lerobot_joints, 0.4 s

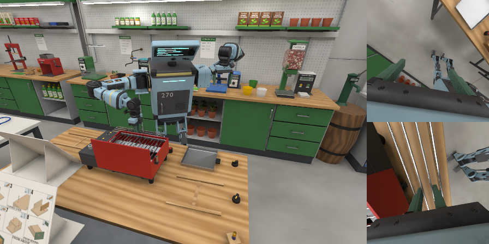R joints 110 70 -108 131 -97 79 1, 341 -308 961, 0 0 -100, -87 50 0, 25. L joints 8 122 39 122 -47 95 -133, 298 314 1258, 0 0 -100, 0 -100 0, 110. Torso joints 487. Base. Camera 1495 -263 1615, -86 21 -46, 24 97 0
{"right_j1.pos": 110.4, "right_j2.pos": 70.3, "right_j3.pos": -108.3, "right_j4.pos": 130.8, "right_j5.pos": -97.2, "right_j6.pos": 79.2, "right_j7.pos": 1.0, "right_grip.pos": 23, "left_j1.pos": 8.2, "left_j2.pos": 122.4, "left_j3.pos": 38.9, "left_j4.pos": 122.0, "left_j5.pos": -46.8, "left_j6.pos": 95.0, "left_j7.pos": -132.6, "left_grip.pos": 100, "t1.pos": 486.7, "forward.pos": 0.0, "left.pos": 0.0, "turn_left.pos": 0.0}

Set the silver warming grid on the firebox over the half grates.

{"right_j1.pos": 119.8, "right_j2.pos": 75.2, "right_j3.pos": -105.7, "right_j4.pos": 131.9, "right_j5.pos": -88.0, "right_j6.pos": 86.9, "right_j7.pos": -3.8, "right_grip.pos": 0, "left_j1.pos": 8.2, "left_j2.pos": 122.4, "left_j3.pos": 39.0, "left_j4.pos": 122.0, "left_j5.pos": -46.7, "left_j6.pos": 95.0, "left_j7.pos": -132.5, "left_grip.pos": 100, "t1.pos": 486.7, "forward.pos": 0.1, "left.pos": 0.1, "turn_left.pos": 0.0}
